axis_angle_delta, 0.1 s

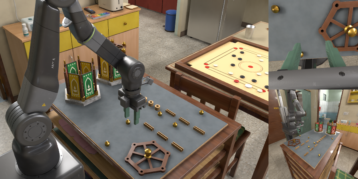R 419 -103 145, 0 0 -100, -1 -100 0, 46. Base. Camera -136 -717 830, 57 61 -55, 74 -68 0

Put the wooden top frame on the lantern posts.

position: -0.5 -5.5 -1.4; rotation: -0.99 0.12 -0.04 0.3
base: 0.0 0.0 0.0
